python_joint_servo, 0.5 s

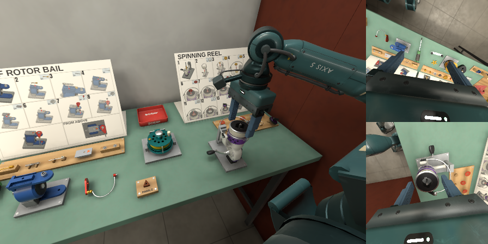R joints 101 84 -83 125 -78 104 -39, 329 -354 162, 0 0 -100, 99 -15 0, 70. L joints -9 132 29 91 133 -102 20, 379 365 354, 0 0 -100, 0 100 0, 110. Torso joints 304. Base. Head -29 38. Camera 105 -42 444, 69 -38 -62, -48 -88 0
right.servo_j([1.771, 1.463, -1.447, 2.174, -1.364, 1.819, -0.677])
right.gripper.move(0.070)
left.servo_j([-0.158, 2.302, 0.507, 1.594, 2.317, -1.777, 0.357])
left.gripper.move(0.110)
torso.move(0.304)
base.move(0.000, 0.000, 0.000)
head.move(-0.504, 0.667)

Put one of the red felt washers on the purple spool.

right.servo_j([1.859, 1.331, -1.533, 1.835, -1.415, 1.858, -0.888])
right.gripper.move(0.055)
left.servo_j([-0.158, 2.304, 0.508, 1.591, 2.318, -1.778, 0.356])
